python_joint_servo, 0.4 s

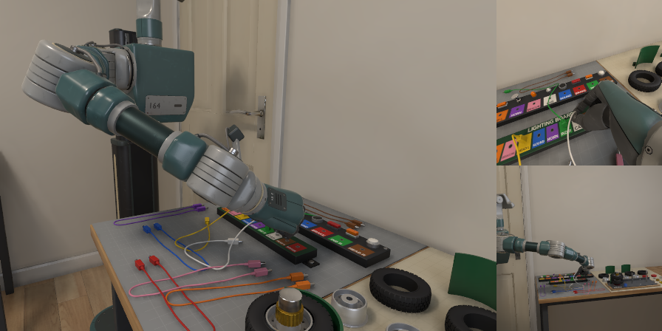R joints 84 28 -114 59 -15 51 141, 591 -1 52, -51 49 -71, 68 73 2, 0, tips 18 40 125, 17 53 126, 6 45 63, -10 42 56, -22 42 51. Torso joints 639. Base. Camera 980 -445 293, -72 66 -21, 67 74 3
arm.servo_j([1.463, 0.487, -1.986, 1.038, -0.261, 0.891, 2.455])
arm.gripper.move(0.000)
arm.move_thumb(0.018, 0.040, 0.125)
arm.move_index(0.017, 0.053, 0.126)
arm.move_middle(0.006, 0.045, 0.063)
arm.move_ring(-0.010, 0.042, 0.056)
arm.move_little(-0.022, 0.042, 0.051)
torso.move(0.639)
base.move(0.000, 0.000, 0.000)

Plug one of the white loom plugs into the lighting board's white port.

arm.servo_j([1.436, 0.481, -1.991, 1.022, -0.268, 0.887, 2.436])
arm.move_thumb(0.016, 0.052, 0.121)
arm.move_index(0.018, 0.042, 0.122)
arm.move_middle(0.006, 0.044, 0.063)
arm.move_ring(-0.010, 0.044, 0.055)
arm.move_little(-0.021, 0.041, 0.051)
torso.move(0.638)
